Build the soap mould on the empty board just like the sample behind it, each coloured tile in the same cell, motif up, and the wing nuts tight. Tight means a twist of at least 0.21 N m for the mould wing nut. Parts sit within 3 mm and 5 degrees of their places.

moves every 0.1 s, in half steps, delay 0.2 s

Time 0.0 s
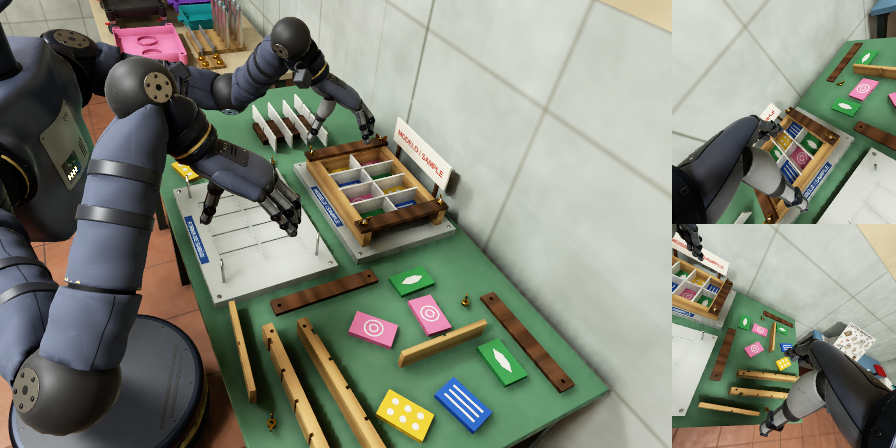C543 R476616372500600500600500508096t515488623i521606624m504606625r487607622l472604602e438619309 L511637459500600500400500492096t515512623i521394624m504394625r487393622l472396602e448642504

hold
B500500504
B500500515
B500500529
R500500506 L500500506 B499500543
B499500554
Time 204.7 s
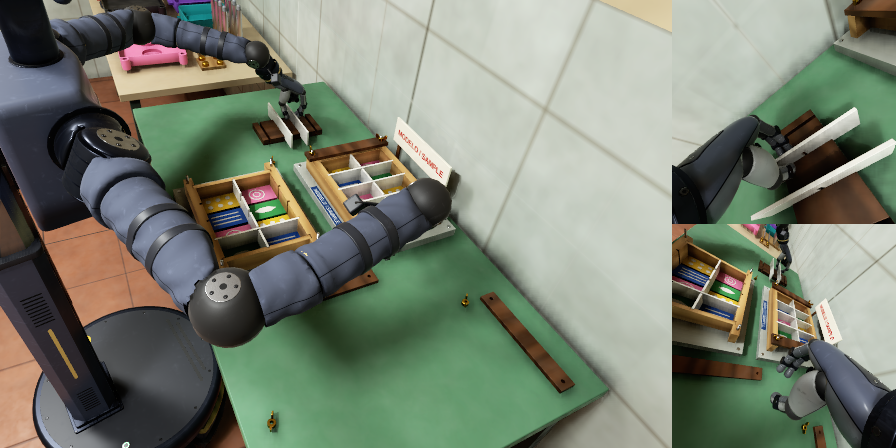C543 R534659404500600500498500600030t515524624i524569625m506569625r490540566l479539560e474620336 L482692572500600500410500457013t515467624i523439625m507440625r490460566l479461560e380630565

Lt500496500i500505500m500505500
Lt500496500i500505500m500505500
Lt500499500i500505500m500501500
Lt500497499i500501499m499502499
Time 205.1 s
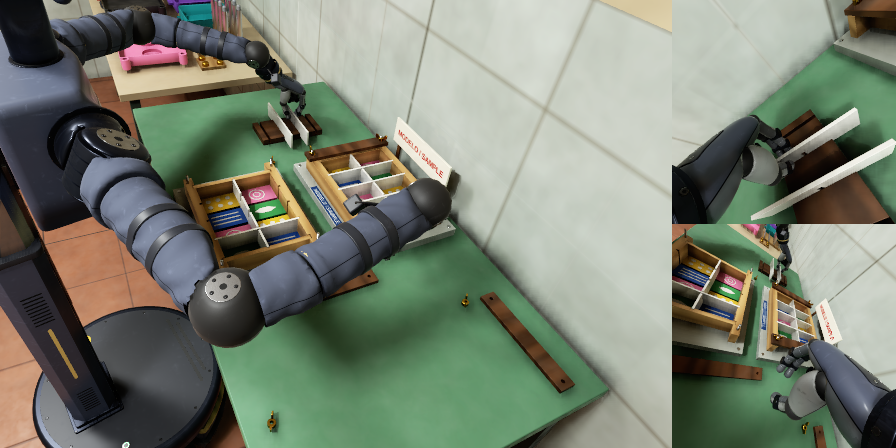C543 R534659404500600500498500600030t515524624i524569625m506569625r490540566l479539560e474620336 L482692572500600500410500457003t515463625i523444625m507445626r490460566l479461560e380630565

Lt501491497i499503499m499504498r500500498l500500499
Lt502485494i499505497m499507496r500500497l501500497
Lt502484494i498507497m499508496
Lr500500497l501499497
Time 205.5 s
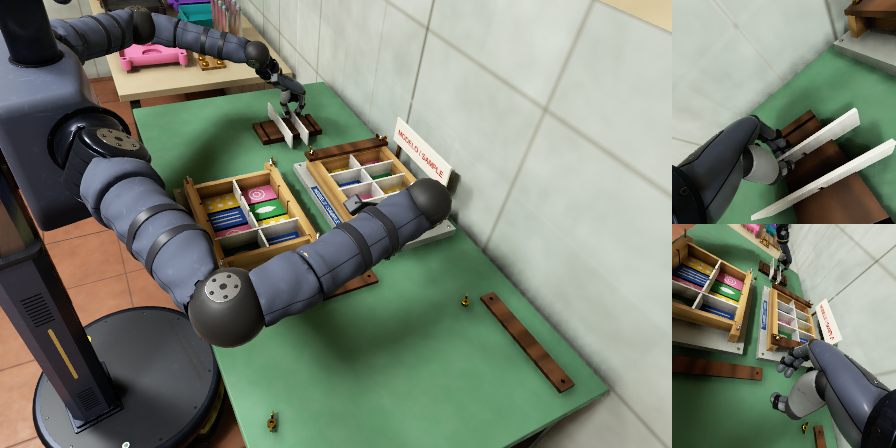C543 R534659404500600500498500600030t515524624i524569625m506569625r490540566l479539560e474620336 L482692572500600500410500457001t515462624i524446626m506446626r490460565l479461559e380630565

Li498507497r500500497l501500497
Ll500500498
Lr499500497l500500498
hold
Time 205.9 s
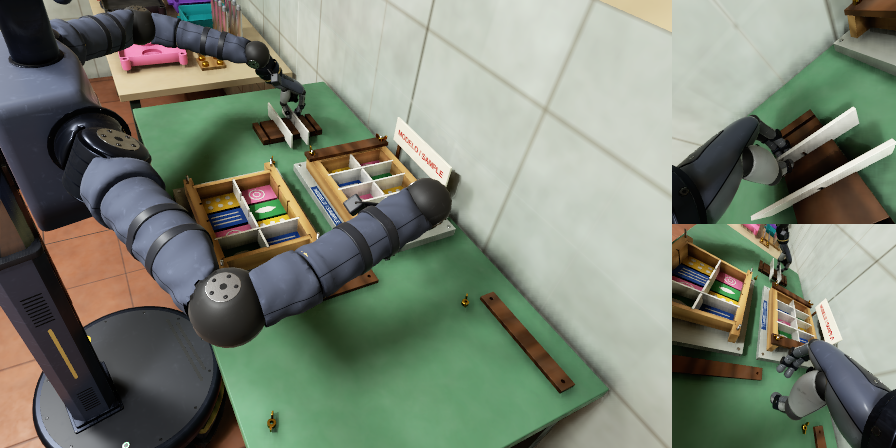C543 R534659404500600500498500600030t515524624i524569625m506569625r490540566l479539560e474620336 L482692572500600500410500457000t515461624i523446625m506446625r491460561l480461555e380630565

L500498500t501485495r500499497l500499498
L500492500
L500482500
L499470499r499499499l500499499
L498458496500502500500
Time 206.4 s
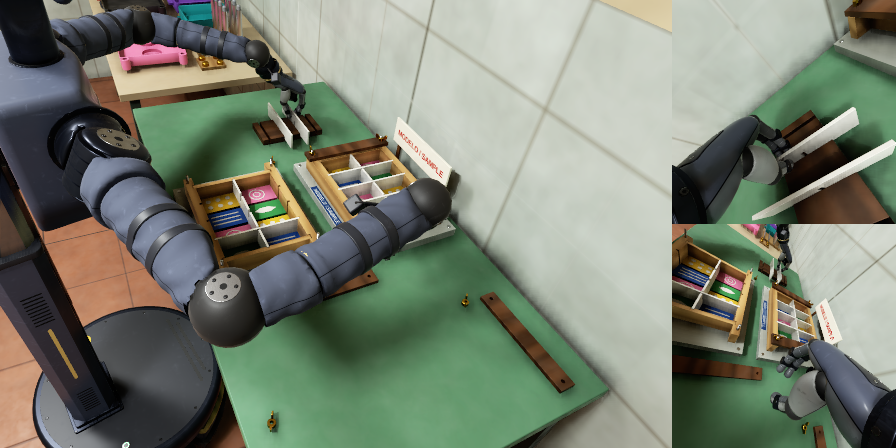C543 R534659404500600500498500600030t515524624i524569625m506569625r490540566l479539560e474620336 L482691572500600500410500457000t515461624i523446625m505446625r490459558l479460552e380630565

L498446484500506500500
L496436469500512500500r500499499l500499499
L494432445500520500500
L494434425500528500500e493466504
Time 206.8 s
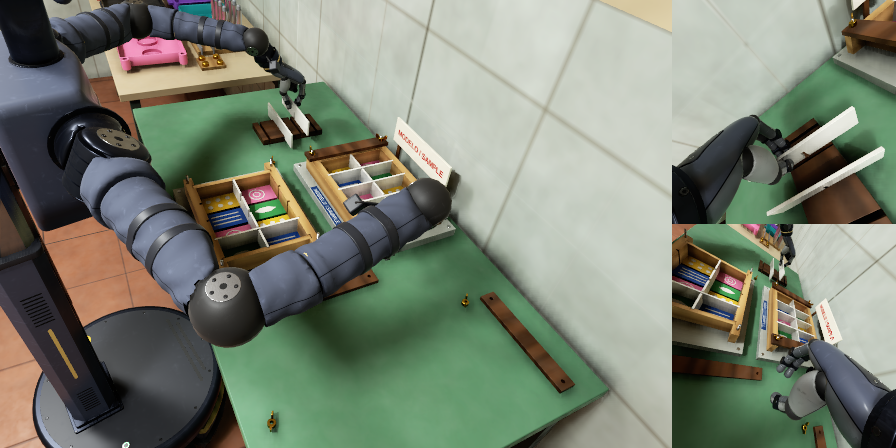C543 R534659404500600500498500600030t515524624i524569625m506569625r490540566l479539560e474620336 L482681570500600500408500460000t515461624i523446625m505446625r490459557l478459552e379626566

L492444412500534500500
L491452405500538500500
L490454403499538501500
L490456403499538501500
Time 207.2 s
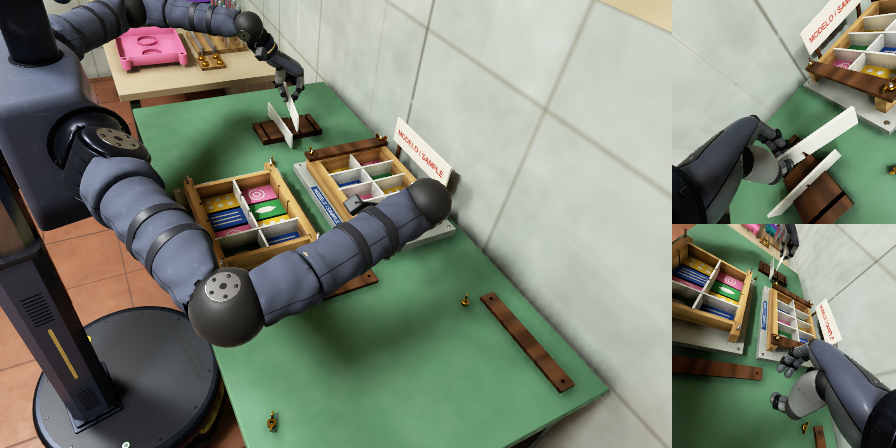C543 R534659404500600500498500600030t515524624i524569625m506569625r490540566l479539560e474620336 L480668553500600501402500482000t515461624i523446625m505446625r490458556l478458551e377620567

L492462401500538500500
L492470401500538500500e521484492
L490482403499536501500
L490492403497536500500
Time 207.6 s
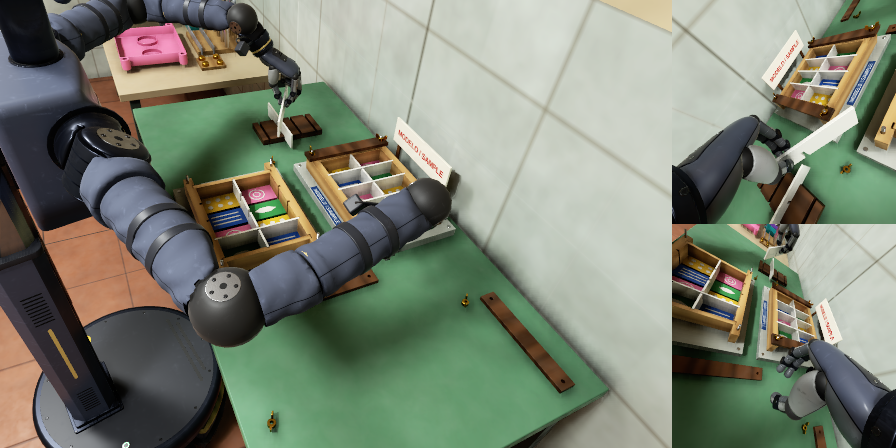C543 R534659404500600500498500600030t515524624i524569625m506569625r490540566l479539560e474620336 L478659531500600501401500511000t515461624i523446625m505446625r490458556l478458551e380617566

L490500403497538500500
L491502405500538500500
L492502404500536500500
L490504403499536501500e545500476
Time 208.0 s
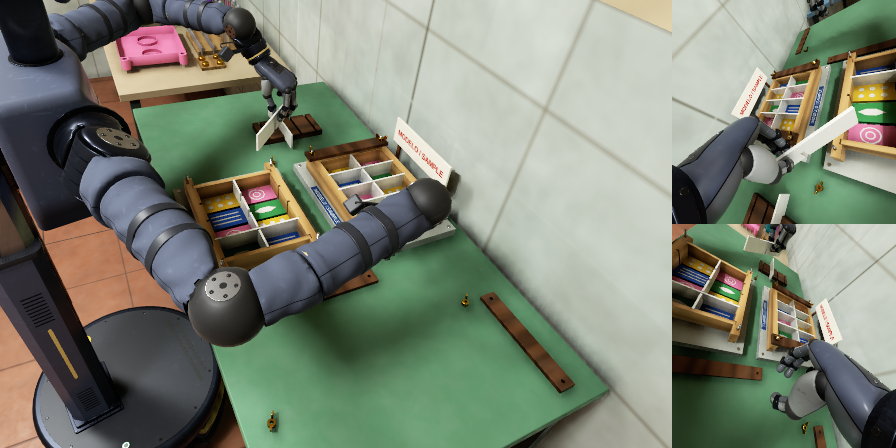C543 R534659404500600500498500600030t515524624i524569625m506569625r490540566l479539560e474620336 L475657509500600500408500539000t515461624i523446625m505446625r490458556l478458551e386616564

L490512403499538501500e546506475
L490518403499538499500e549512472
L490526403499536499500
L489532404500536500500
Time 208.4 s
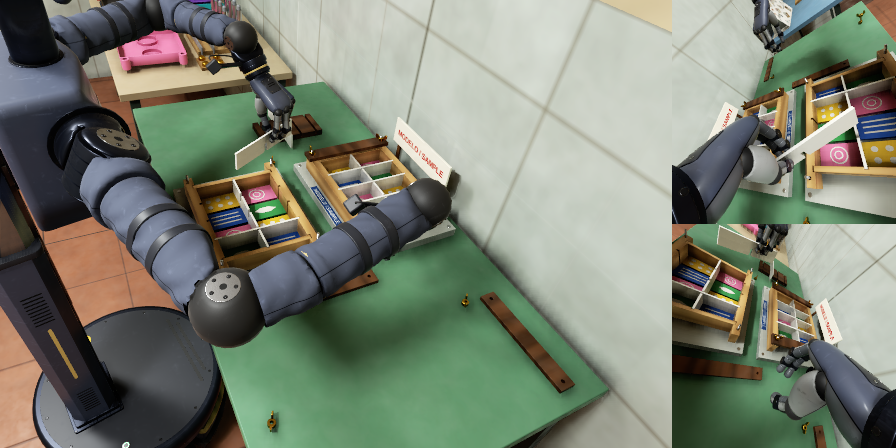C543 R534659404500600500498500600030t515524624i524569625m506569625r490540566l479539560e474620336 L473659488500600500423500564000t515461624i523446625m505446625r490458556l478458551e396617559

L492534404500536500500
L492534407499536501500
L491534422499530501500t500486494i499508497r500499500
L491532442499522499500
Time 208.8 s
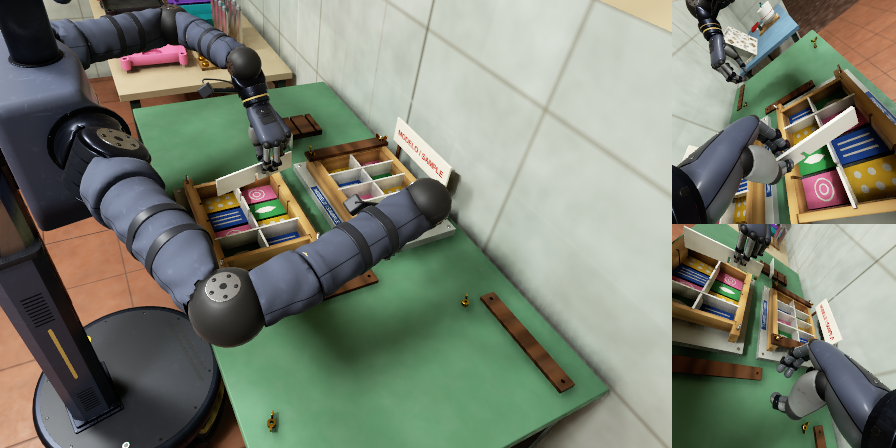C543 R534659404500600500498500600030t515524624i524569625m506569625r490540566l479539560e474620336 L471666466500600501444500583000t515461624i523446625m505446625r490458556l478458551e408622550

L495526465499514499500
L497520483500506500500
L500510494500502500500
hold
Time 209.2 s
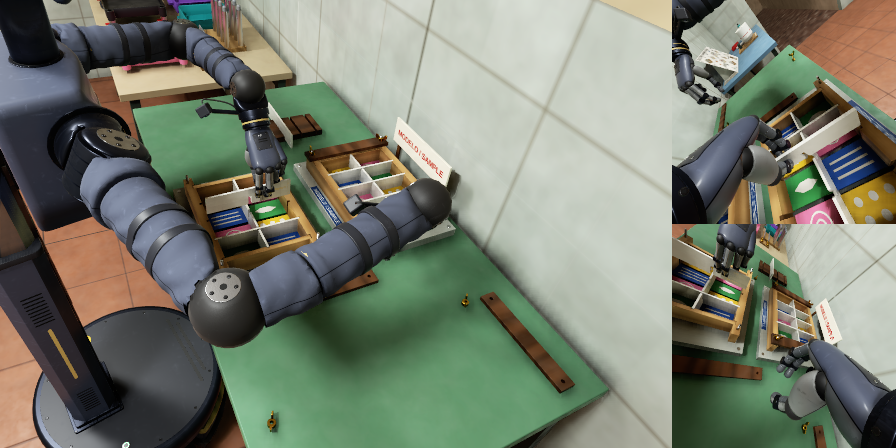C543 R534659404500600500498500600030t515524624i524569625m506569625r490540566l479539560e474620336 L470673455500600500457500590000t514461624i523446625m505446625r490457556l478458551e415627542

hold
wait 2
L499504501494500497500
L496510502490498496500
L497512503
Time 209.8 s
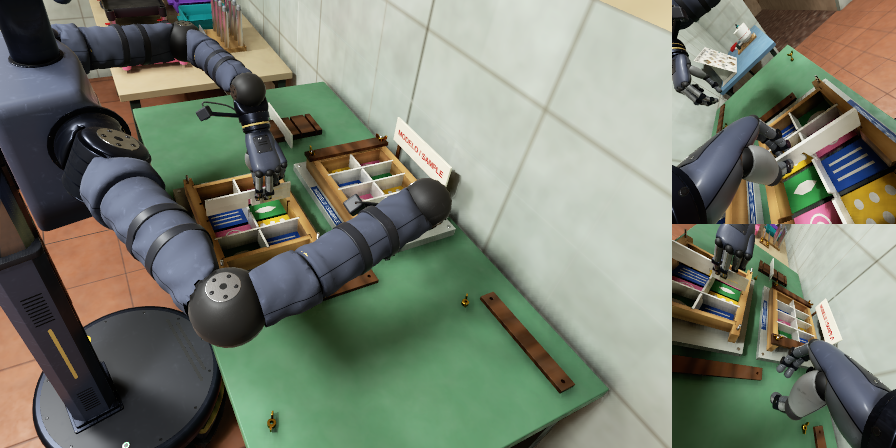C543 R534659404500600500498500600030t515524624i524569625m506569625r490540566l479539560e474620336 L470674454500600500457500590000t514461624i523446625m505446625r490457556l478458551e415628541

L499510501499500499500
L500510500
L497510500e499498501
L499506499
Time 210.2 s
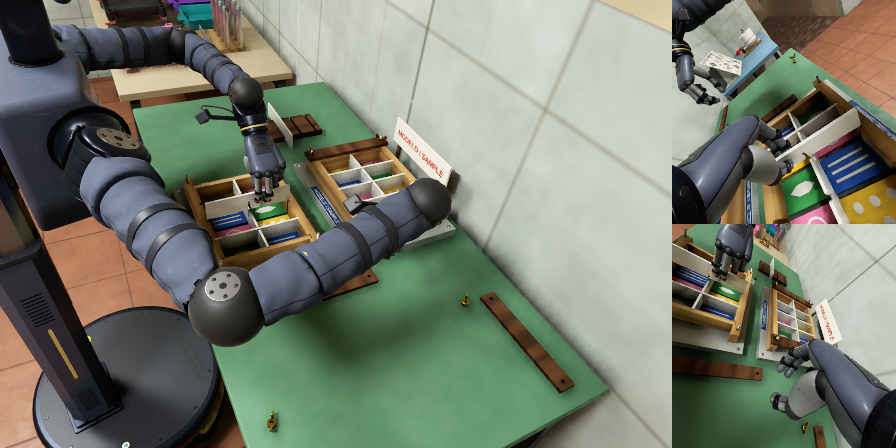C543 R534659404500600500498500600030t515524624i524569625m506569625r490540566l479539560e474620336 L470676455502600496456505590000t514461624i523446625m505446625r490457556l478458551e413631543

L501502496
L501502501
L500502506
L501500501
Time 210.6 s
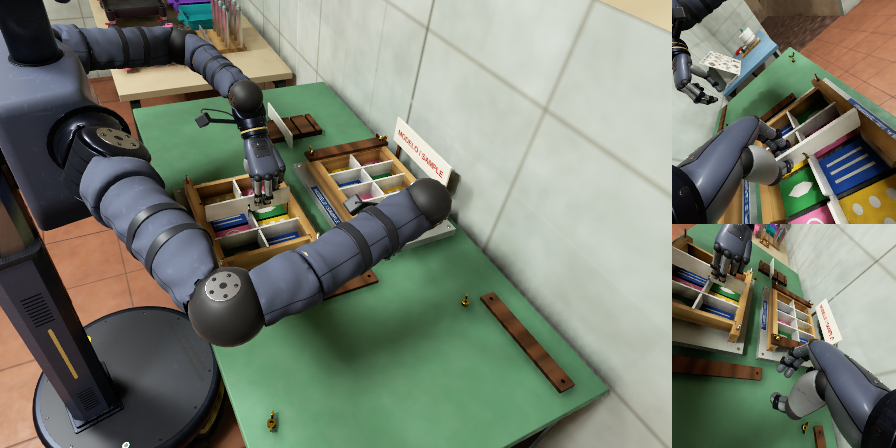C543 R534659404500600500498500600030t515524624i524569625m506569625r490540566l479539560e474620336 L470678454502600496456505590000t514461624i523446625m505446625r490457556l478458551e413631543

L501500496
L499502499
L497504503
L499506501
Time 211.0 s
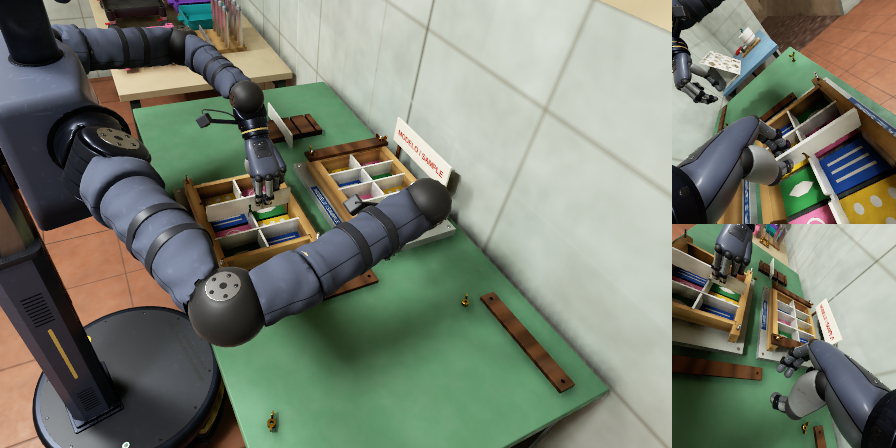C543 R534659404500600500498500600030t515524624i524569625m506569625r490540566l479539560e474620336 L470678454502600496456505590000t514461624i523446625m505446625r490457556l478458551e413632543

L499506499
hold
hold
L500500500
